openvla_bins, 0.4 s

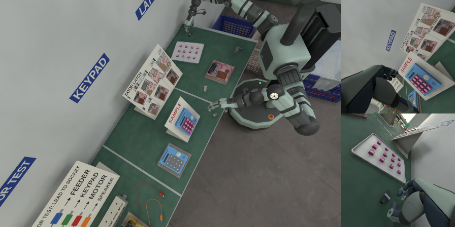R 160 -688 1388, 18 36 92, -71 70 -14, 9, tips 14 24 90, 15 55 91, 5 37 62, -9 34 56. L 248 -20 895, -31 52 79, 95 24 21, 81, tips 13 10 103, 18 -89 104, 3 -89 105, -11 -90 102. Base. Camera 1093, -19 -36 -91

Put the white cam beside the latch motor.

128 135 132 128 127 126 29 128 128 128 128 128 128 128 128 128 128 128 128 128 128 128 128 128 128 255 128 128 128 128 128 128 128 128 128 128 128 128 128 128 128
